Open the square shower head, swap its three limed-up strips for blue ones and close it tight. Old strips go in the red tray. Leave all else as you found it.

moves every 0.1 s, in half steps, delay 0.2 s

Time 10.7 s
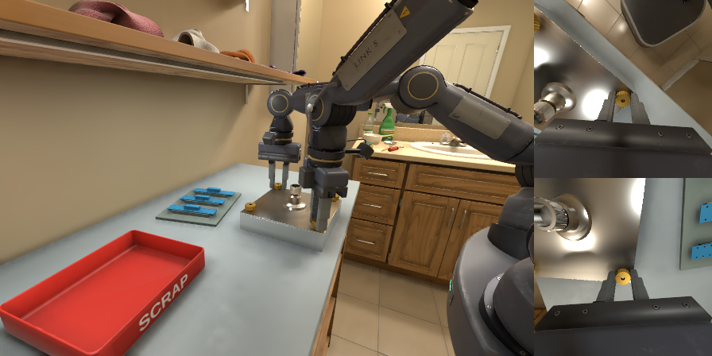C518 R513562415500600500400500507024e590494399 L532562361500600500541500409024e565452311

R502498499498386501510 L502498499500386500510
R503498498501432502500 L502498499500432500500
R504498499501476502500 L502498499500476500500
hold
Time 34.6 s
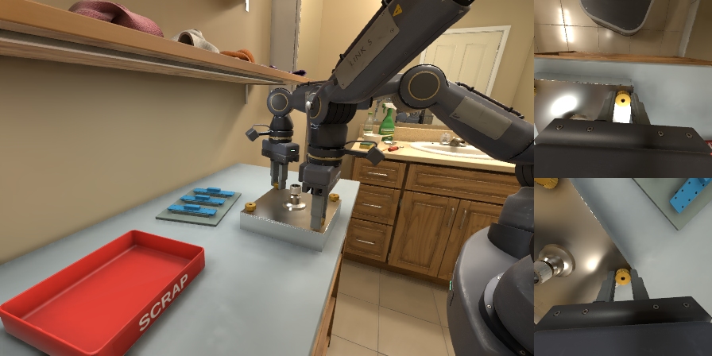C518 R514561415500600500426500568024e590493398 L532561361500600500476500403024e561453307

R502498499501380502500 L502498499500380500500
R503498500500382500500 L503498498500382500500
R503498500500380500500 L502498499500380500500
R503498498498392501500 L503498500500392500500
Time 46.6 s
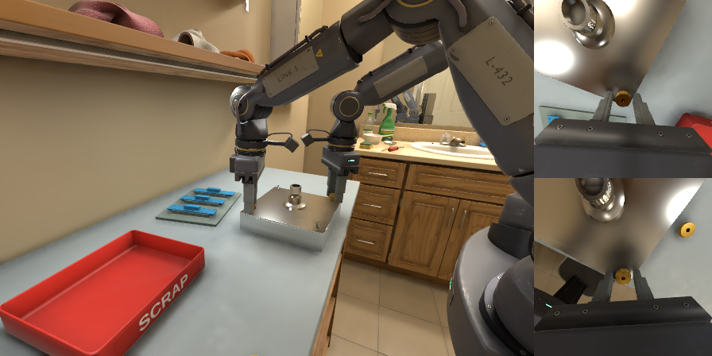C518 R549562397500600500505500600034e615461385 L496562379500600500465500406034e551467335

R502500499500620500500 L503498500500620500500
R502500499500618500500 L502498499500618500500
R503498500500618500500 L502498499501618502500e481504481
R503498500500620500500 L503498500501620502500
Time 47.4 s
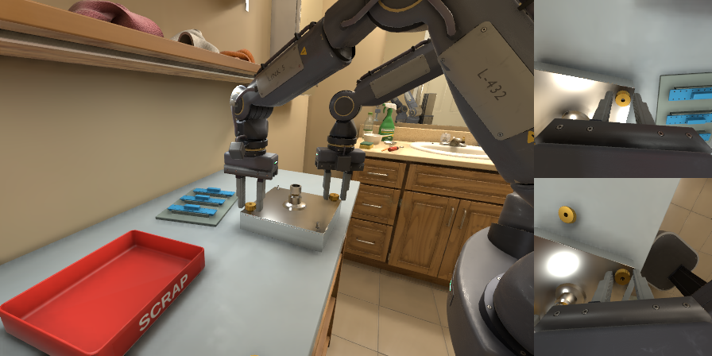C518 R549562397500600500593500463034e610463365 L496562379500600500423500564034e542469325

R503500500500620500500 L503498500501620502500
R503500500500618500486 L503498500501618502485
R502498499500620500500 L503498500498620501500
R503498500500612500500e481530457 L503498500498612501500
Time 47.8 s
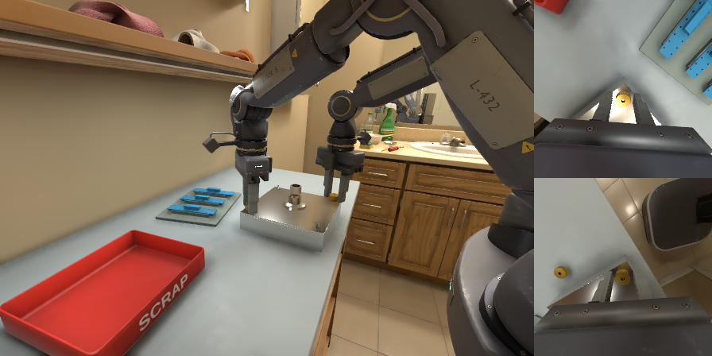C518 R549562397500600500541500409034e607468356 L496562379500600500489500599034e537470320

R503500500500568500500 L503498500500568500500
R504500499500524500500 L504498499500524500500
L503498500500504500500
R504500499500500500495
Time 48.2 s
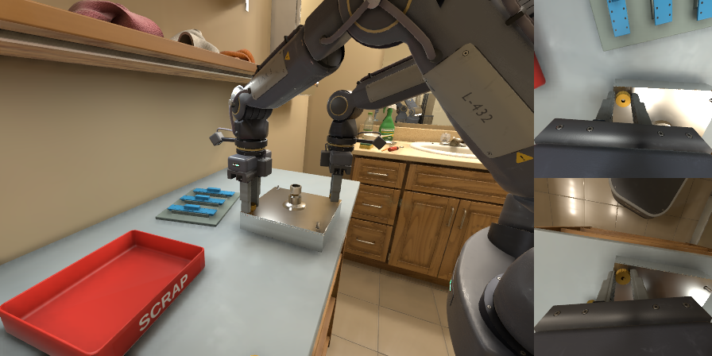C518 R549561397500600500477500403024e604471350 L496562379500600500551500586024e535472318

hold
hold
R504500499500450500500 L503498500500450500500
R504500499500400500500 L503498500500400500500
R504500499500380500500 L503498500500380500500
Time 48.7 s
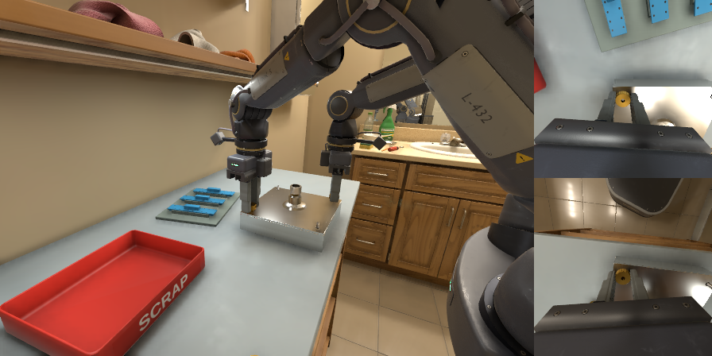C518 R549561397500600500481500402024e605470351 L496562379500600500548500588024e535472318

R504500499500380500500 L503498500500382500500e523490525
R503500500500376500500 L503498500500380500500
R503500500500376500500 L503498500500380500500
R503500500500376500500 L503498500500380500500
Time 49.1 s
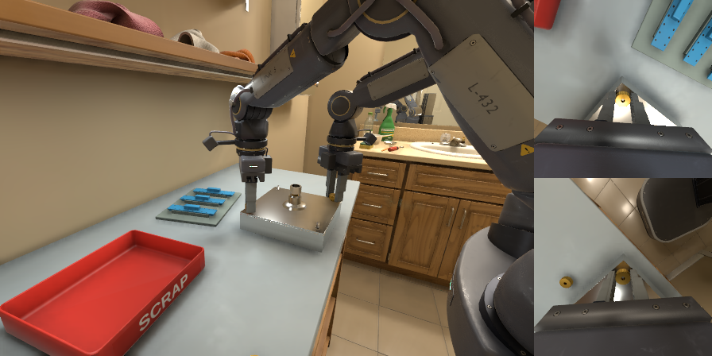C518 R549561397500600500562500422024e608465361 L496562379500600500464500593024e540469323

R503500500500380500500 L503498500500382500500
R503500500499382498500e510490545 L503498500500380500500
R503500500497382500500 L503498500500382500500
R503500500498380501500 L503498500502382499500
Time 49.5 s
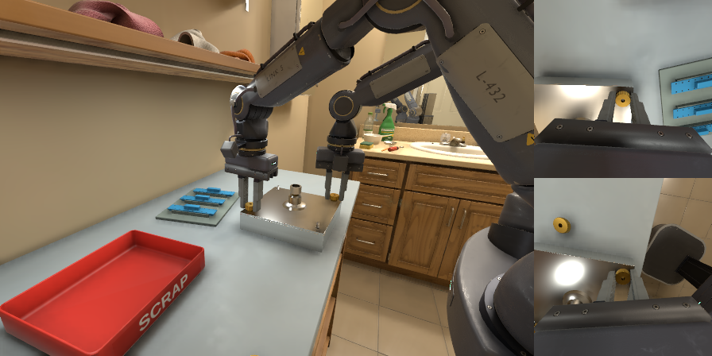C518 R549561397500600500600500502024e611462371 L496561379500600500404500529024e544468327

R503500500500382500500 L501498502502382499500
R503500500500380500500 L501498502500380500500
R503498500500382500500e508500538 L501498502500382500500e525502534
R503498500500380500500 L500498500500380500500
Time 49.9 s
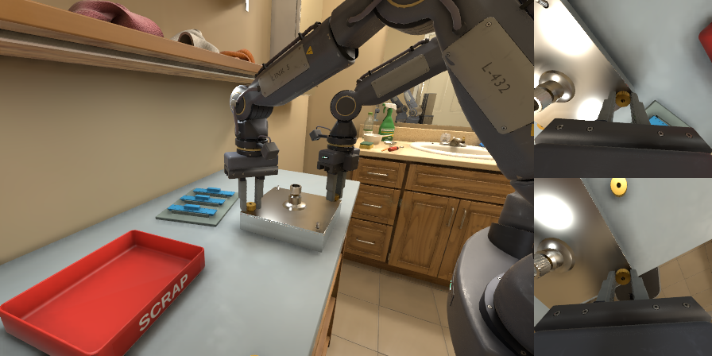C518 R549561397500600500561500579024e614461381 L496561379500600500417500444024e549467332

R503498500500382500500 L500498500500382500500
R503498500500380500500 L500498500500380500500
R503498500500380500500 L500498500501378502500
R503498500500382500500 L500498500501380502500
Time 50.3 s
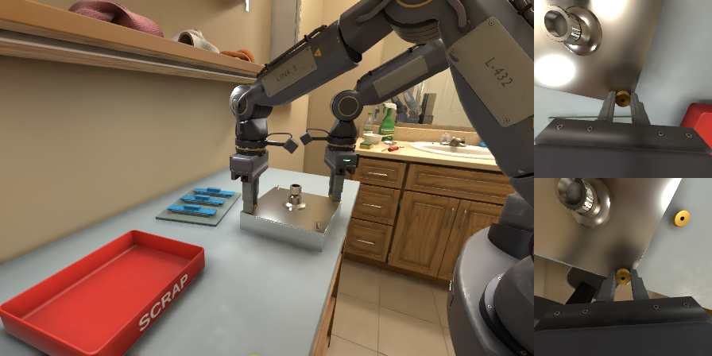C518 R549561397500600500476500597024e616461390 L496561379500600500492500400024e554468339

R503498500500380500500 L502498499500380500500
R503498500500382500500e505510534 L502498499500382500500e526514538
R503498500500380500500 L502498499500380500500
R503498500500382500500 L502498499500380500500
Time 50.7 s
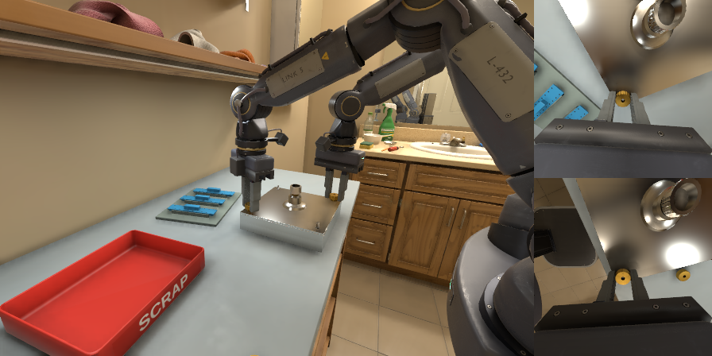C518 R549561397500600500409500542024e617463398 L496561379500600500573500432024e559469346

R503498498500390500510 L500498497500390500510
R503498498500430500500 L500498497500432500500
L500498497500474500500
R503498498499496498500
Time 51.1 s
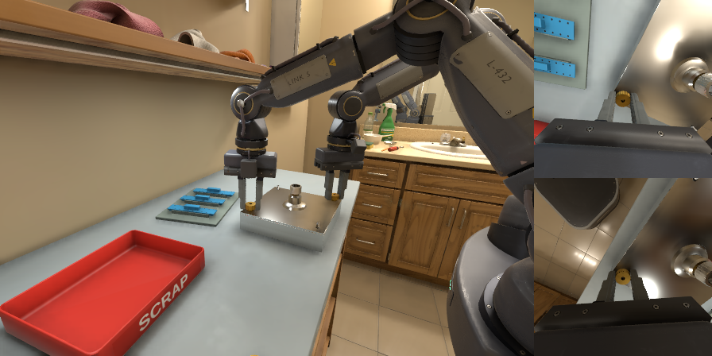C518 R549561397500600500407500462024e618465405 L496561379500600500600500507024e563472351

hold
L503500500
R502500499501510502500 L503500500500510500500
R502500499501550502500 L502500499498550501500
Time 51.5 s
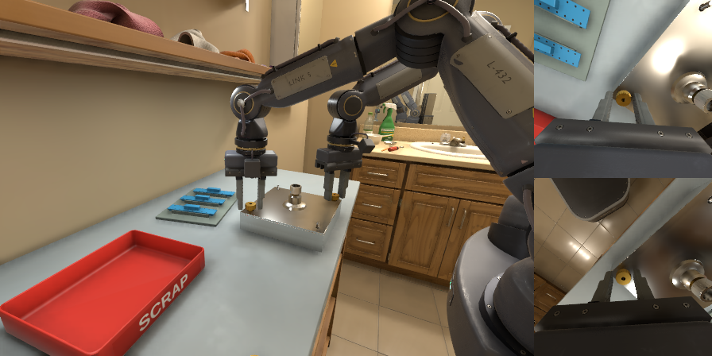C518 R550561397500600500409500457034e618465405 L496561379500600500599500513034e563472352

R502498499500594500500 L502498499498594501500
R502498499500616500500e492488462 L502498499500616500500
R502498499500618500500 L502498499500618500500
R502498499500618500500 L502498499500618500500
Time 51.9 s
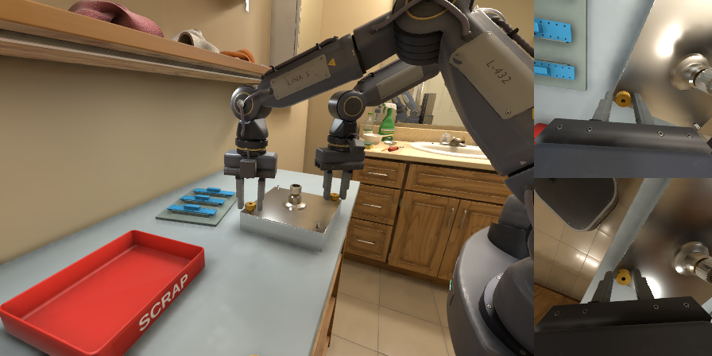C518 R550561397500600500400500504034e618463400 L496561379500600500594500466034e560470347

R501500502500620500500 L502498499500620500500e478494474
R502500499500620500500 L502498499500620500500
R502498499500618500500 L502498499500618500500
R502498499500618500500 L503498500501618502500
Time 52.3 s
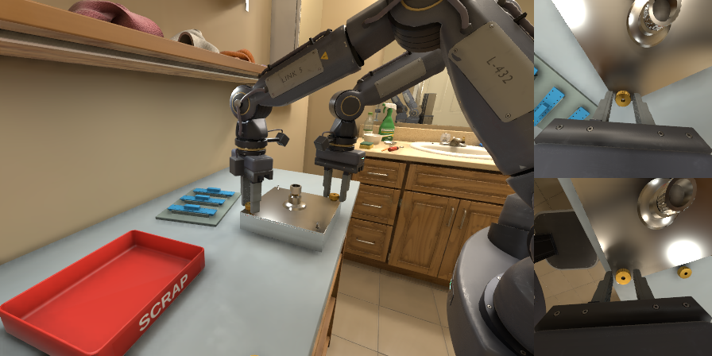C518 R549561397500600500441500581034e616461392 L496561379500600500531500405034e555468340

R502498499500618500500e488498457 L503498500501618502500
R502500499500620500500 L503498498498620501500
R502500499500618500500 L502498499498618501500
R503498500500618500500 L503498500500618500500
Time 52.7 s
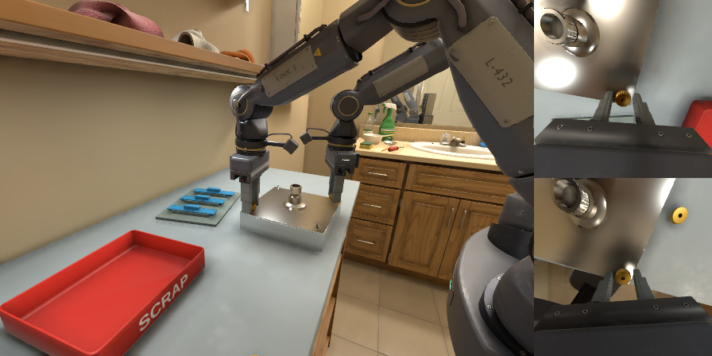C518 R549561397500600500526500596034e614461382 L496561379500600500446500416034e550467334

R503498500500622500500 L503498500500622500500
R503500500500620500500 L502498499498622501500
R503500500500620500500e483510450 L502498499498620501500e483506483
R503498500500618500500 L502498499500618500500
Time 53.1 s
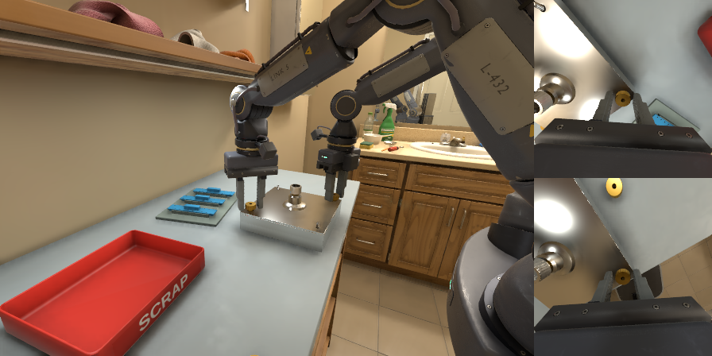C518 R549561397500600500592500540034e612461374 L496561379500600500400500490034e545468328

R503498498500618500500 L503498500501618502500
R502498499500618500500 L503498500501618502500
R503500500500618500500 L503498500500618500500
R503500500500620500500 L502500499498620501500
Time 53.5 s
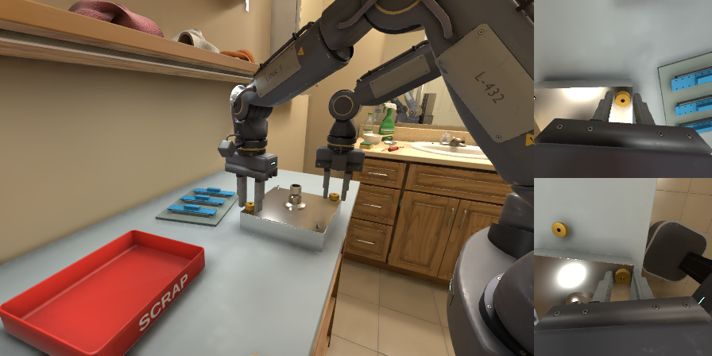C518 R549561397500600500589500454034e609464363 L496561379500600500430500571034e541469323

R503500500500620500485 L503500500498620501485
R503498500500620500500e480530453 L503498500500620500500
R502498499500612500500 L503498500500612500500
R502498499500570500500 L503498500501570502500
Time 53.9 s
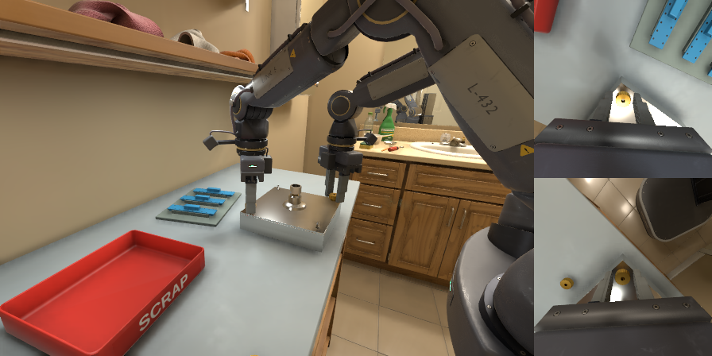C518 R549561397500600500519500402034e606469353 L496561379500600500512500599033e536471319

R502498499500526500500 L503498500501526502500
L503498500500504500500
hold
hold
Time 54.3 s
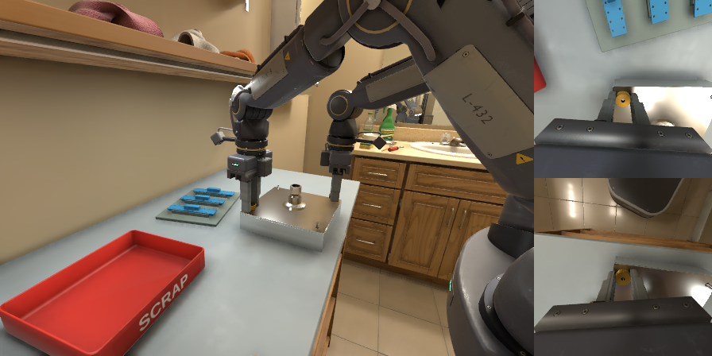C518 R549561397500600500477500403024e604471350 L496561379500600500552500586024e535472317

hold
R502498499500450500500 L503498500500450500500
R502498499500400500500 L503498500500400500500
R502498499498380501500 L503498500500382500500e522488523
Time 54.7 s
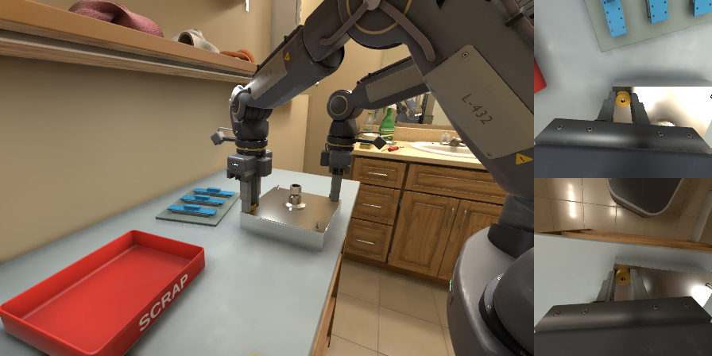C518 R549561397500600500491500400024e605470352 L496561379500600500539500592024e535472318

R502498499498378501500 L503498500502380499500
R502498499498380501500 L503498500502382499500
R502498499498380501500 L503498500500382500500
R503498498498380501500 L503498500500382500500
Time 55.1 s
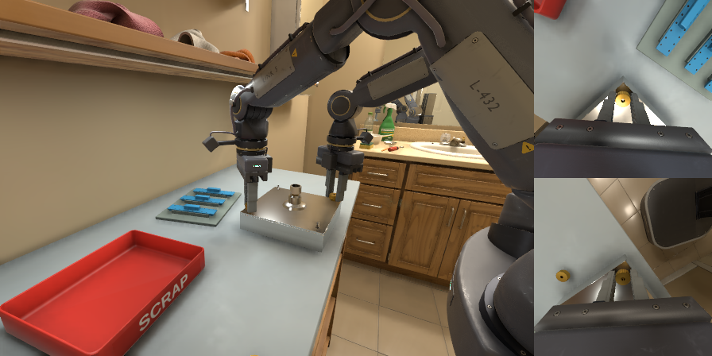C518 R549561397500600500572500431024e608465361 L496561379500600500452500588024e540469322

R503498498498380501500e512488543 L503498500500380500500
R503498498498380501500 L503498500500380500500
R503498498500380500500 L503498500500380500500
R503498498500382500500 L503498500500382500500e524496529
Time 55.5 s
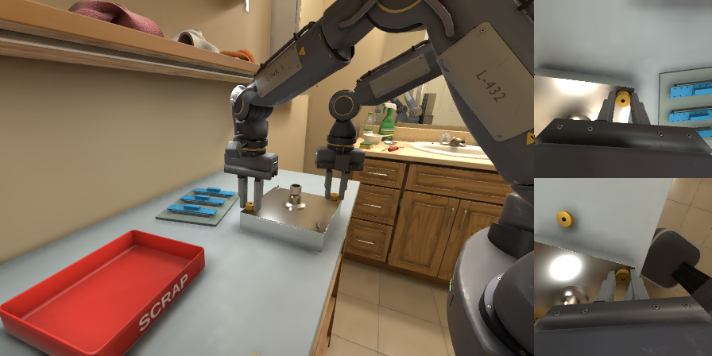C518 R549561397500600500599500514024e612462371 L496561379500600500402500517024e544468327

R504498499500380500500 L502498499502380499500
R504498499499382498500 L502498499502382499500
R504498499499380498500 L502498499500380500500
R504498499500380500500 L502498499500380500500
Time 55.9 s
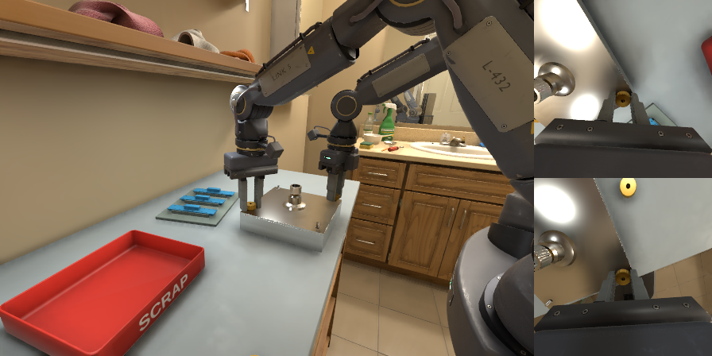C518 R549561397500600500552500585024e614461381 L496561379500600500424500434024e549467332

R504498499500382500500 L502498499500382500500
R503498500500382500500 L502498499500382500500
R503498500500382500500e504508536 L502498499500382500500e524510537
R503498500500380500500 L502498499500380500500
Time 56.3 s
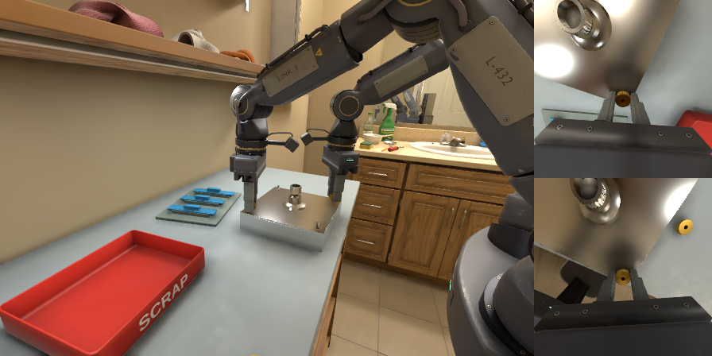C518 R549561397500600500466500594024e616461390 L496561379500600500503500400024e554467338

R503498500500380500500 L502498499500380500500
R504498502500380500500 L502498499500380500500
R503498500500380500500 L502498499500380500500
R503498500500382500500 L500498497500382500500
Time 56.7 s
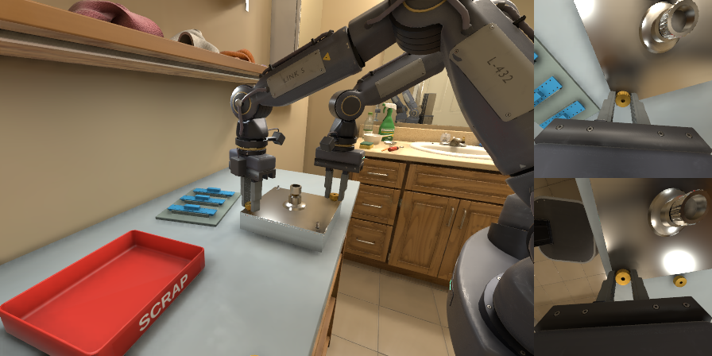C518 R549561397500600500405500532024e618463398 L496561379500600500581500441024e559469346

R503498500500388500510 L500498497500388500510
R503498500500428500500 L500498497501428502500
hold
L502498499500496500500
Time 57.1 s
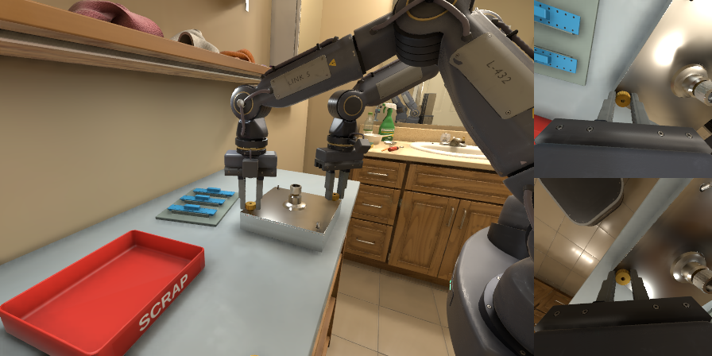C518 R549561397500600500409500459024e618465405 L496561379500600500599500511027e563472351

Le501508509
hold
R502500499500508500500 L503498500500510500500
R502498499500550500500 L502498499500550500500
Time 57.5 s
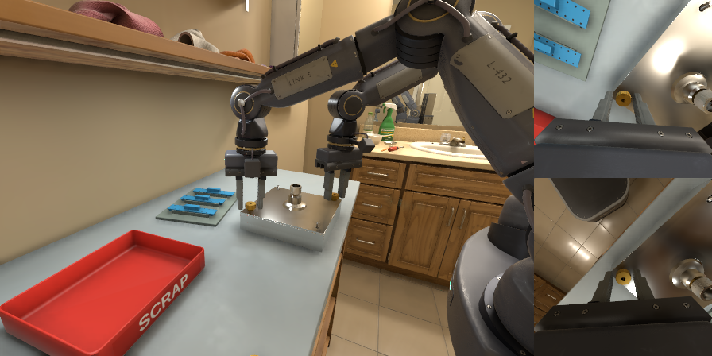C518 R550561397500600500409500458034e619466405 L496561379500600500599500513034e564472352

R502498499500594500500e492488466 L500498497500594500500
R500498497500616500500 L502498499498616501500
R500498497500618500500 L502498499498620501500
R502500499500620500500 L503498500500622500500
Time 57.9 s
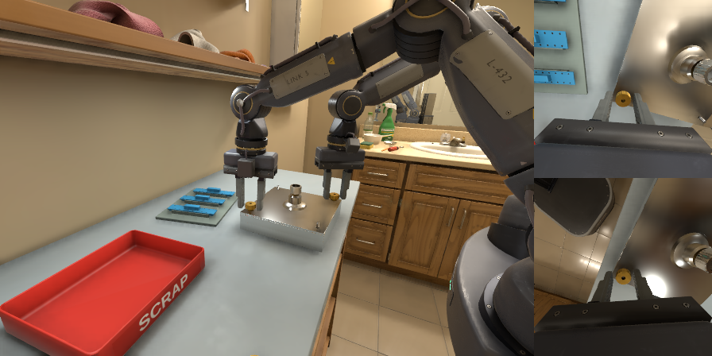C518 R549561397500600499401500514034e618463400 L496561379500600500590500457034e560470347

R502500499500620500500 L502498499500618500500
R504500499502620499500 L502498499500618500500
R503498500500618500500 L502498499500618500500
R502498499500618500500 L502498499500620500500
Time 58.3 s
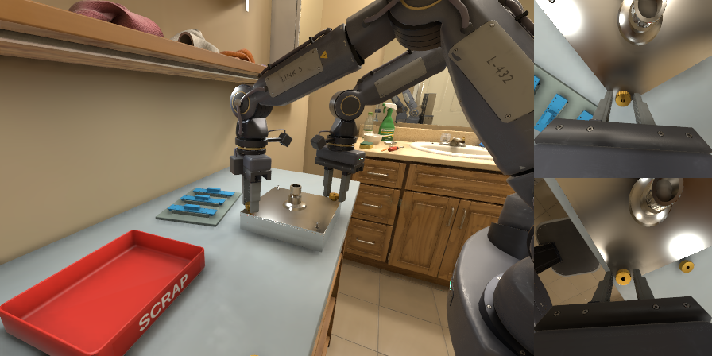C518 R550561397500600500450500587034e616461392 L496561379500600500521500402034e555468340

R502498499500620500500e487498455 L502498499501620502500e479498478
R502498499500618500500 L503498500501618502500
R503498500500620500500 L504498499498620501500
R503500500500618500500 L502500499498618501500
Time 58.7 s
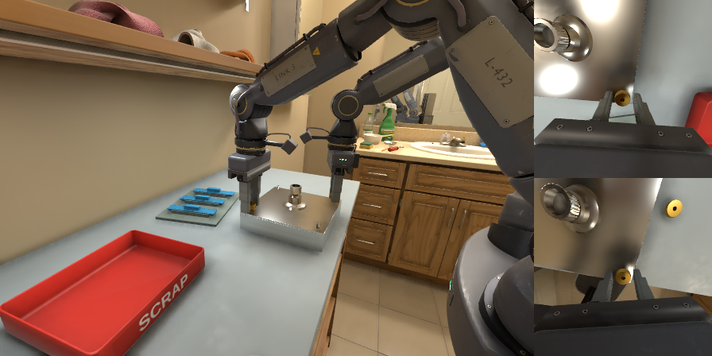C518 R549561397500600500537500593034e615460382 L496561379500600501437500423034e550467334

R502500499500620500500 L502498499500620500500
R502500499500620500500 L502498499500620500500
R503498500500620500500e485510452 L503498500498620501500
R503498500500620500500 L503498500498622501500
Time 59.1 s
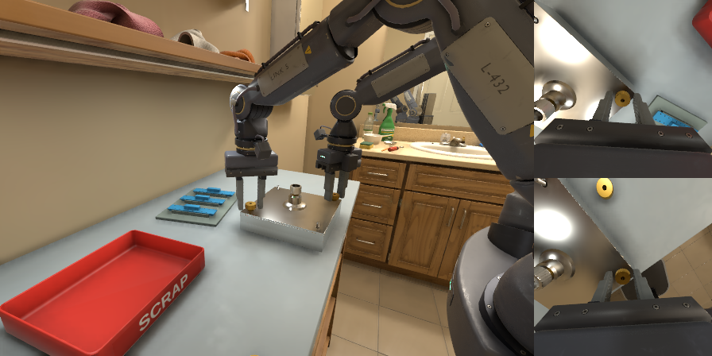C518 R549561397500600500595500531034e612461374 L496561379500600500400500500034e545467328

R502498499500620500500 L503498500500620500500
R502500499500618500500 L502498499501618502500
R503500500500618500500 L502498499501618502500
R503498500500620500500 L503498500500620500500
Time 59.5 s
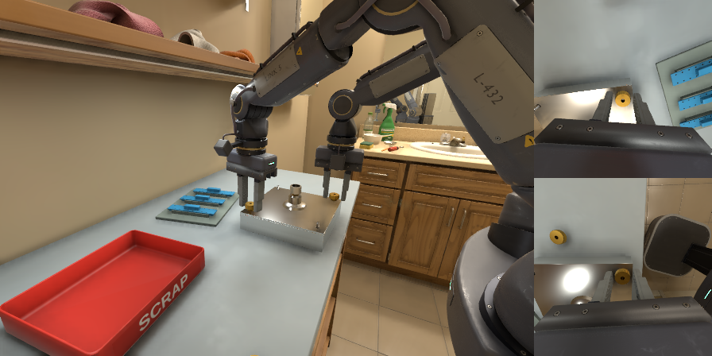C518 R549561397500600500583500445034e609464363 L496561379500600500438500578034e540469323

R503498500500620500485e480526453 L503500500498620501485
R503500500500622500500 L503500500498622501500
R503500500500612500500 L503498500500612500500
R503498500500570500500 L503498500500570500500e494506495
